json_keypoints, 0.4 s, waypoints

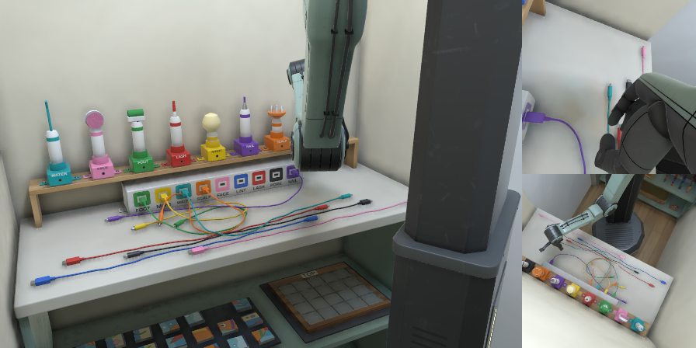R 349 -454 105, 34 19 -92, -78 -50 -39, 7, tips 22 38 128, 24 75 131, 8 52 89, -13 49 80. Base. Camera -204 632 533, 52 -78 -35, -84 -55 -2
{"arm": {"points": [308.5, -477.7, 216.0, 359.1, -447.8, 110.5, 338.4, -461.0, 100.2], "thumb": [22.5, 38.0, 128.4], "index": [23.6, 74.9, 130.6], "middle": [8.1, 52.4, 89.5], "ring": [-13.4, 48.7, 80.2]}, "base": [0.0, 0.0, 0.000]}

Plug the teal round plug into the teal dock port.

{"arm": {"points": [299.4, -483.3, 191.6, 342.0, -477.7, 78.7, 316.2, -480.6, 72.0], "thumb": [22.5, 37.9, 128.4], "index": [24.0, 75.1, 130.3], "middle": [8.0, 52.0, 89.3], "ring": [-13.4, 48.8, 80.2]}, "base": [-0.2, 0.0, 0.000]}
